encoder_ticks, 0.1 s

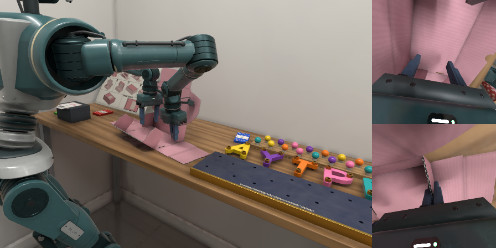R joints 98 35 -122 104 80 -59 73, 463 -154 34, 16 0 -99, -1 -100 0, 2. L joints 83 14 -95 87 84 -83 -16, 449 1 67, -1 0 -100, -100 2 1, 65. Torso joints 399. Base. Camera -203 -842 408, 69 65 -31, 70 -71 7
3165,2441,656,3235,2961,1382,2884,2,2991,2202,963,3043,3000,1106,1862,65,399,0,0,2048

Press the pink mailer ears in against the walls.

3157,2437,654,3226,2968,1384,2874,0,3040,2227,993,3095,3044,1061,1876,28,399,0,0,2048
